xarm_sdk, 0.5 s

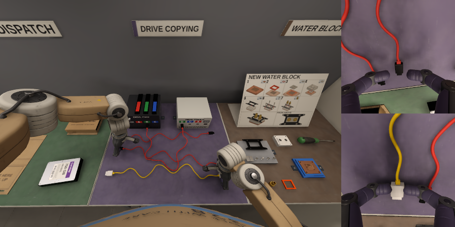R 265 -231 1, 0 -14 -99, 100 0 0, 17, tips 0 -18 128, 0 16 127. L 400 254 23, 5 25 -97, -99 17 0, 27, tips 0 22 130, 0 -21 131. Base. Head 0 50. Camera 92 0 657, 64 0 -77, 0 -100 0
right.set_servo_cartesian([265.0, -230.8, 1.1, -179.9, 8.3, 90.1])
right.set_gripper_position(116)
right.move_thumb(0.0, -18.0, 128.3)
right.move_index(0.0, 15.8, 127.1)
left.set_servo_cartesian([399.5, 254.4, 22.7, -179.8, 14.7, -99.7])
left.set_gripper_position(180)
left.move_thumb(0.0, 22.1, 129.6)
left.move_index(0.0, -21.3, 130.9)
base.move(0.0, 0.0, 0.0)
head.move(0.0, 50.0)

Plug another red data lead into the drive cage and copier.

right.set_servo_cartesian([244.8, -230.6, 7.6, -179.9, 8.3, 90.1])
right.set_gripper_position(13)
right.move_thumb(0.0, -15.2, 126.7)
right.move_index(0.0, 11.1, 126.5)
left.set_servo_cartesian([399.4, 254.4, 22.8, -179.8, 14.7, -99.7])
left.set_gripper_position(179)
left.move_thumb(0.0, 22.3, 129.6)
left.move_index(0.0, -21.4, 130.8)
